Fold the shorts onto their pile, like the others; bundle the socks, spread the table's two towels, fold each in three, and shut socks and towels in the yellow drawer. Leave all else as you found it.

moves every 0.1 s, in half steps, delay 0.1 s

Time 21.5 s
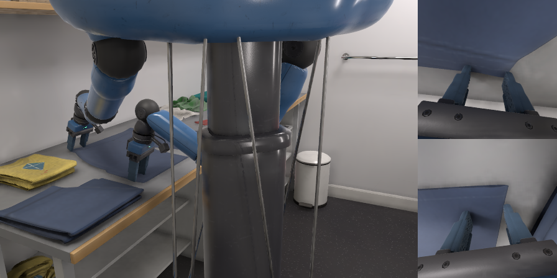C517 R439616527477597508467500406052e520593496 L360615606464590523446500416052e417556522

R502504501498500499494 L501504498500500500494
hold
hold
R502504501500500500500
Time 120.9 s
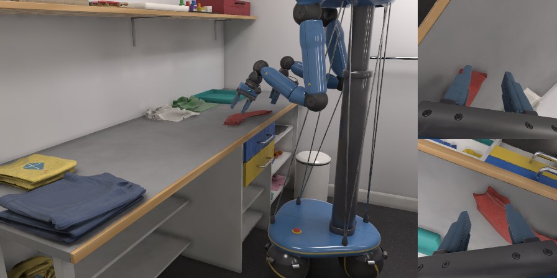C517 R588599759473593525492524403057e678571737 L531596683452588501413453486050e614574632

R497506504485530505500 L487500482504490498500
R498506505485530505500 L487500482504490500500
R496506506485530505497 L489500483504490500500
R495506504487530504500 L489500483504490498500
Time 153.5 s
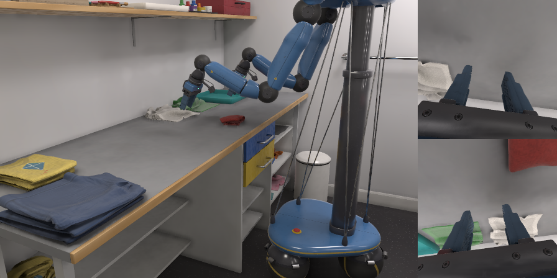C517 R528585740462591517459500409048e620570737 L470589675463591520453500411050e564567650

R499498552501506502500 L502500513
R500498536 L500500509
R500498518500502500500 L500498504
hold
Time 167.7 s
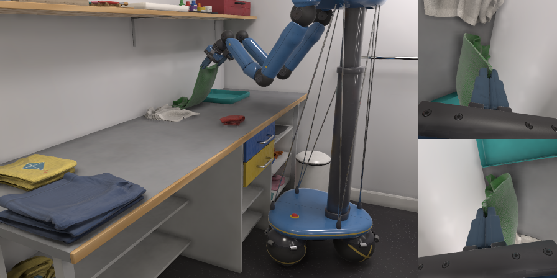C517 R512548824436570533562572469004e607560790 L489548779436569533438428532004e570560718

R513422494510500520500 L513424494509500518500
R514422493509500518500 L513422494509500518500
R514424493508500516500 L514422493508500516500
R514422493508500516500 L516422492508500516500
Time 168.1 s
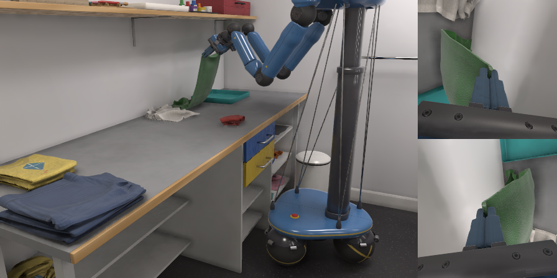C517 R515531823427558537552582474004e606559790 L492531777427558537449418526004e570559720

R514426493507500514500 L514424493508498516500
R513440494506500513500 L511440495506498513500
R509456496504500509500 L509458496504500509500
R505478497503500505500 L505476497
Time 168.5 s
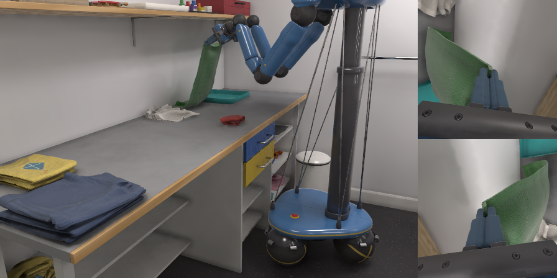C517 R518517821422548540543588478004e602557790 L495517776422548539457413522004e569556723

R502492499
L500498500501500502500
L500500500
hold
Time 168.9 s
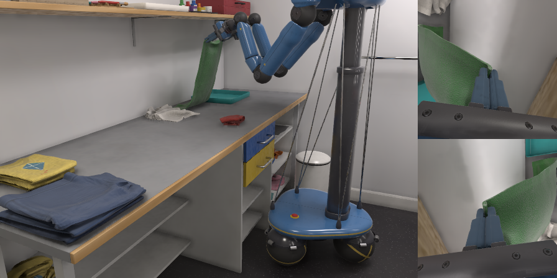C517 R518515821421547540542588479004e602557790 L495515775421547540458412521004e569556723

hold
hold
hold
hold
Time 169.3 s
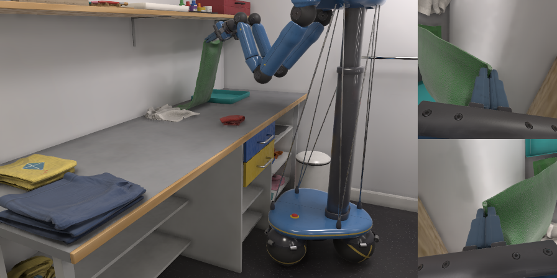C517 R518515821421547540542588479004e602557790 L495515775421547540458412521004e569556723

hold
hold
hold
hold
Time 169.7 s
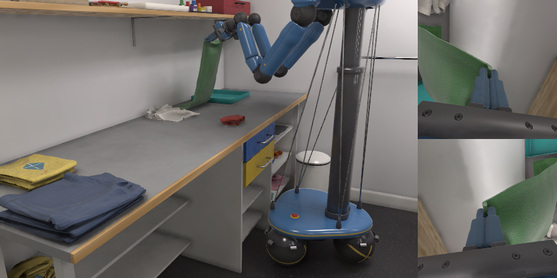C517 R518515821421547540542588479004e602557790 L495515775421547540458412521004e569556723

hold
hold
hold
hold
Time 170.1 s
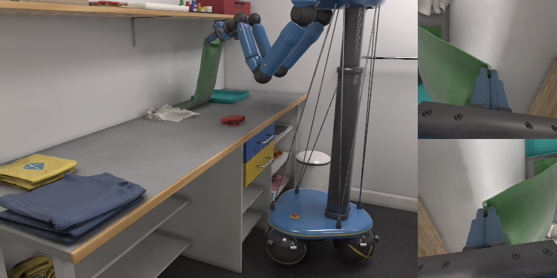C517 R518515821421547540542588479004e602557790 L495515775421547540458412521004e569556723

hold
hold
hold
hold
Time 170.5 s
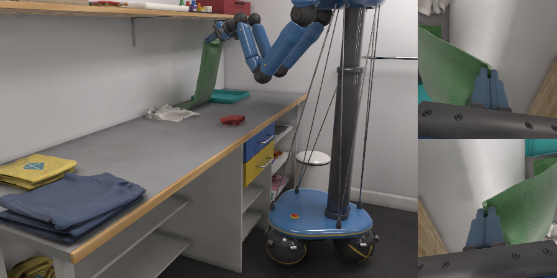C517 R518515821421547540542588479004e602557790 L495515775421547540458412521004e569556723

hold
hold
hold
hold
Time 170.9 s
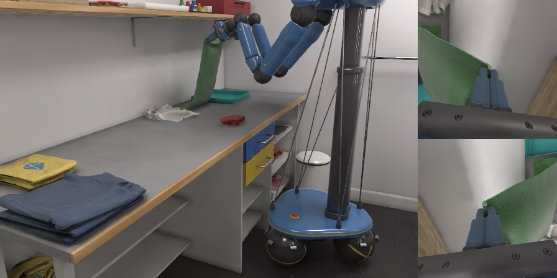C517 R518515821421547540542588479004e602557790 L495515775421547540458412521004e569556723

hold
hold
hold
R511510495500500500500 L513510494499500498500
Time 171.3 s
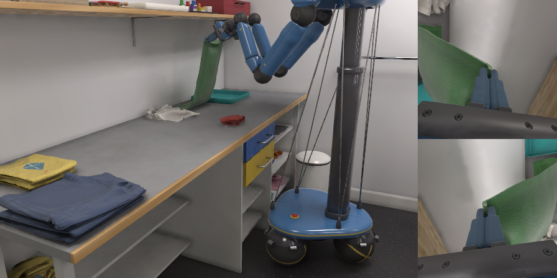C517 R518515821421547540542588479004e602557790 L495515775421547540458412521004e569556723

R525524488499500498500 L525522488
R539538480497500495500 L538536481498500496500
R548546476496500493500 L548548476496500493500
R552552474497500495500 L552554474496500493500
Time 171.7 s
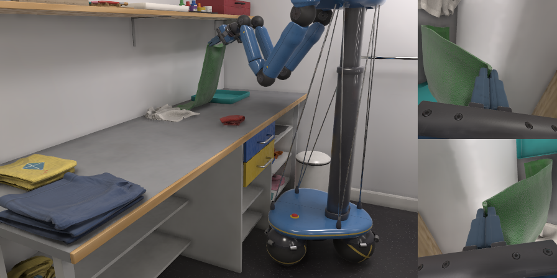C517 R526523817423551539545586477004e610562787 L502523772423550539455414523004e575562718

R550554475496500493500 L550554475496500493500
R548554476496500493500 L550554475496500493500
R548556476496500493500 L548556476496500493500
R548556476496500493500 L548558476496500493500
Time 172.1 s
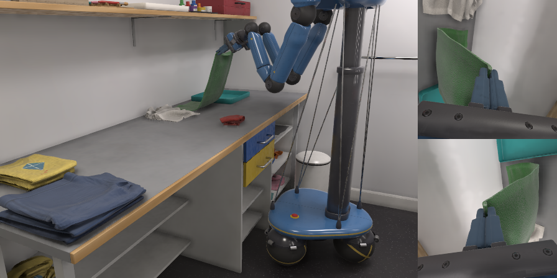C517 R536535812426555538549583475004e624569783 L513535766426555538451417525004e585569709

R548556476496500491500 L548558476496500491500
R548558476495500489500 L548558476494500487500
R547560477493500486500 L547560477493500486500
R545562478492500484500 L547560477493500486500
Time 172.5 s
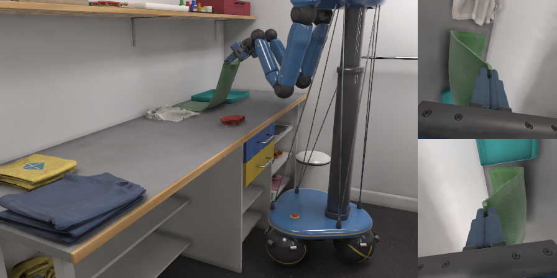C517 R547548806430562535556578472004e638574780 L524548761431562536444422528004e595573699

R545562478492500484500 L545562478492500484500
R546562475492500484500 L545562478492500484500
R546562475492500484500 L545562478492500484500
R545562478492500484500 L547562477492500484500
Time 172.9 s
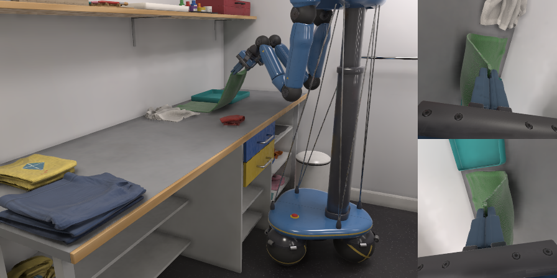C517 R557562801438572531564569467004e650575779 L534562756438572532436430532004e602575689

R545562478492500484500 L547564477492500484500
R545564478492500484500 L545564478492500484500
R546564479492500484500 L545562478492500484500
R546562479491500482500 L545562478491500482500
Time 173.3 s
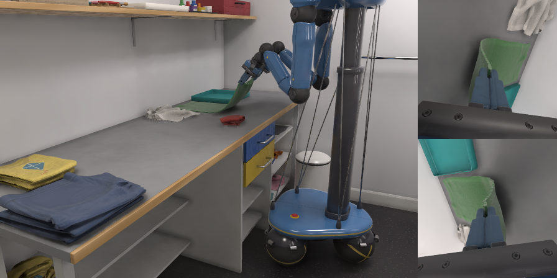C517 R567576796447580527572559463004e663575778 L544576751447580527428440536004e609575679

R545562478490500480500 L545562478490500480500
R544564476490500480500 L545564478490500480500
R545564478491500482500 L545564478491500482500
R547562477491500482500 L545562478491500482500
